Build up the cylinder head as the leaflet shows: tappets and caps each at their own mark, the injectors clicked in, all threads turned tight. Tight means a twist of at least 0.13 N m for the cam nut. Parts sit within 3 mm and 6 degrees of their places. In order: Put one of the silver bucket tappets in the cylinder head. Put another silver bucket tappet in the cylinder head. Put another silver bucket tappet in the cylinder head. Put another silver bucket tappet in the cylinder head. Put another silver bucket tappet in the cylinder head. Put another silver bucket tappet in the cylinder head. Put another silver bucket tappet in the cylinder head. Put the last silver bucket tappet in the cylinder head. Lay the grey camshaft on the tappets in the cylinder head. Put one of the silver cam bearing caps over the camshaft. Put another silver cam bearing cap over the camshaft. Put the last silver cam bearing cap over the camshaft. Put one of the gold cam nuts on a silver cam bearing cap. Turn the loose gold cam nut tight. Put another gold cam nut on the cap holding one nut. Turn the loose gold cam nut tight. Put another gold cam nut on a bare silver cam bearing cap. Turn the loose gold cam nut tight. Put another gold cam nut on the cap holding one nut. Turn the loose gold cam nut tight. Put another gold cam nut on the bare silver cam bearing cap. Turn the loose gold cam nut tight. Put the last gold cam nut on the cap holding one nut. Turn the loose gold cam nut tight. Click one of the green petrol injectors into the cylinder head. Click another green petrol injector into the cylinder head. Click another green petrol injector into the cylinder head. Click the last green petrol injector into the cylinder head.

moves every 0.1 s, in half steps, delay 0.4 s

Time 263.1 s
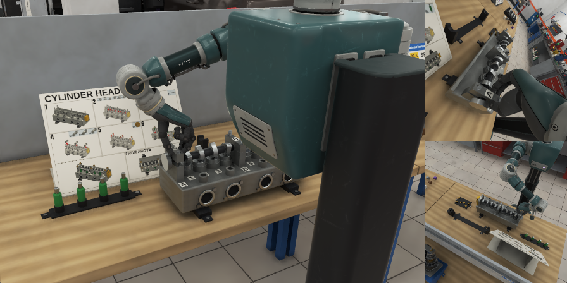C525 R481621493507599491590498544014t515531624i524560625m506560625r490543556l478542550e529544502

R502496496t500499500i500501500m500501500
Rt500499500i500501500m500501500
R500492497t500498500i500502500m500502500
R500482497t500498500i500502500m500502500e496478498
R503468500t500495500i500506500m500506500r500499501l500499501e499464501
R518454511i500506500r500499502l501497503
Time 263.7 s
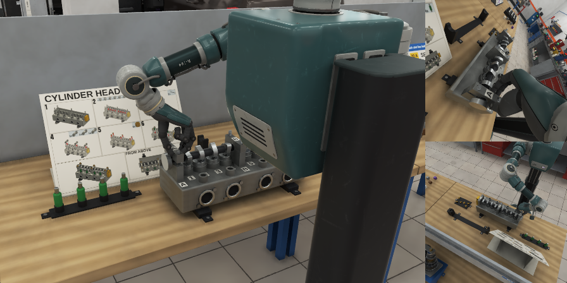C525 R481621493507599491590498544016t515530624i524561626m507561625r490543556l478542550e529544502

R539448524t500497500r500498506l500499504e532428517
R569462542500496500500r500499504l501499503e556428527
R589484554501494501500r500497504l501500506
R601500562501490501500r500499505
R601500564503488500500
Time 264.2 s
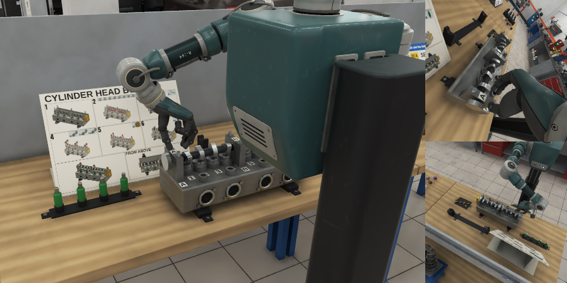C525 R482615493507599491590498544026t515525625i524567626m507567625r490542557l478541552e530538503

R601500562503484500500r500501503l500500502
R598500559503484500500
R598500559503484500500r500500501
R597500560503484500500
R598500561503484500500
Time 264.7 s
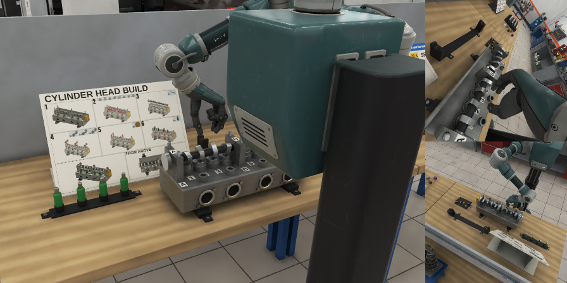C525 R504611507506599492587499550029t515524625i524569626m507568625r490540565l479539559e550526511

R598498561503484503500
R600498560503484503500
R600498560504484502500e621514480
R600500560503484500500e623530473
R598500561503484500500e627544463
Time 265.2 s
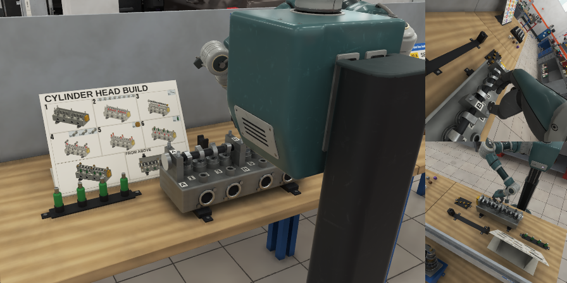C525 R529611523506600494579499562029t515524625i524569626m507568625r490540566l479539560e578523515

R600498563504486502500e619542455
R598500561504486502500e608540449
R598498561504484502500e600534443
R600500560501484501500e585526442
R601496562501484501500
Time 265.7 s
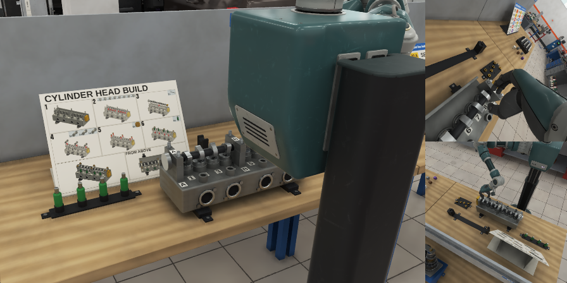C525 R555611539505600496569500572029t515524625i524569626m507568625r490540566l479539560e608527509

R598498561503484503500
R598498561504484502500
R600500560504484502500
R600500560503484503500
R597506560503484503500
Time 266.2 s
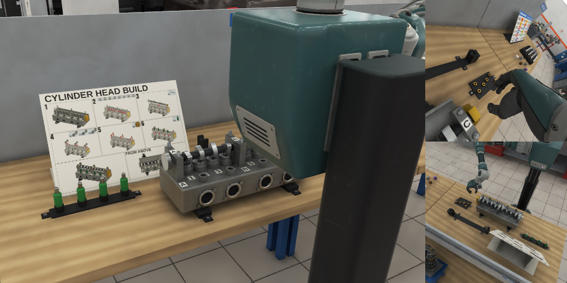C525 R581611555503600497559500581029t515524625i524569626m507568625r490540566l479539560e632534495

R593522558501486501500
R584546552503486500500
R561574539501490501500
R539596524501492501500
R515602510
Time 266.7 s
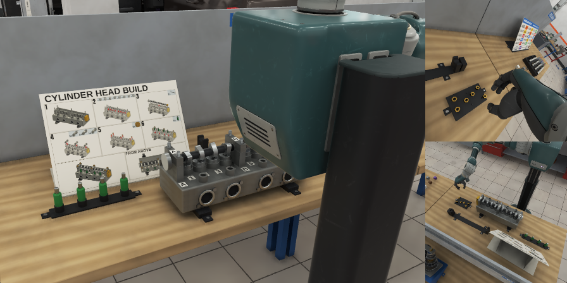C525 R606612571501600499547500588029t515524625i524569626m507568625r490540566l479539560e642538485

R504598502
R496582496
R497564494
R496542496
R499526496
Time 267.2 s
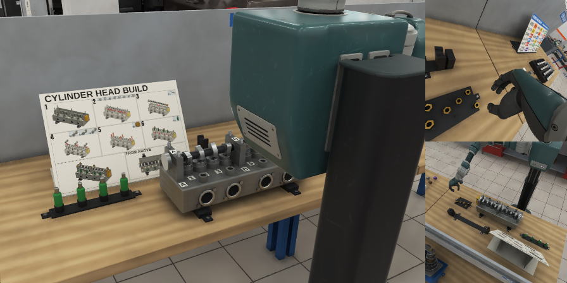C525 R621631581500600499539501592029t515524625i524569626m507568625r490540566l479539560e638541489

R497512497
hold
hold
hold
hold
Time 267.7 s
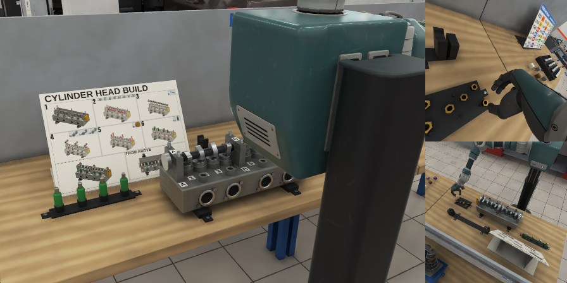C525 R621646581500600500539500592029t515524625i524569626m507568625r490540566l479539560e632546495

hold
R497496494
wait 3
R500504494500510500500
R502510493500522500500
R500514492500530500500
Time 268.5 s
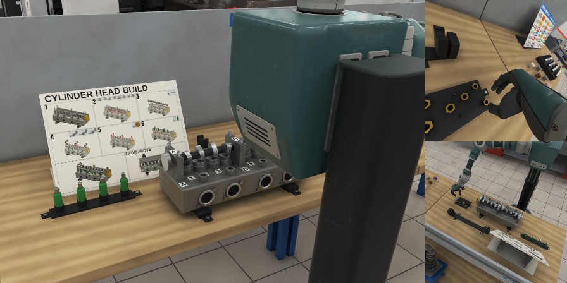C525 R621646580500600500539500592029t515524625i524569626m507568625r490540566l479539560e632546495

R500512492500534500500
R502512493500536500500
R502512493500536500500
R500512492500536500500
R499510493500536500500
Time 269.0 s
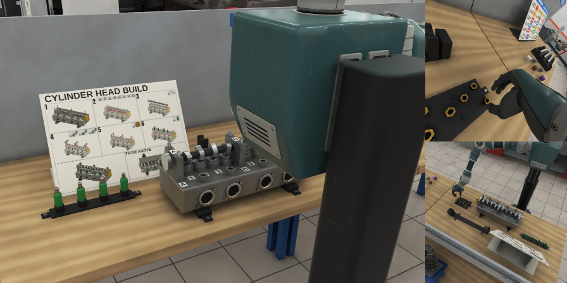C525 R621649579500600500553500585029t515524625i524569626m507568625r490540566l479539560e630547496

R500510494500536500500
R500512494500534500500
R500518494500528500500
R500524494500520500500
R499522496500510500500
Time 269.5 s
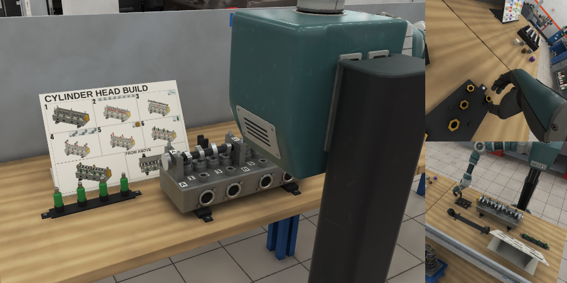C525 R621652579500600500577500564029t515524625i524569626m507568625r490540566l479539560e624550500

R500516497499504499500
hold
R499502496500500500500
R499498496
hold
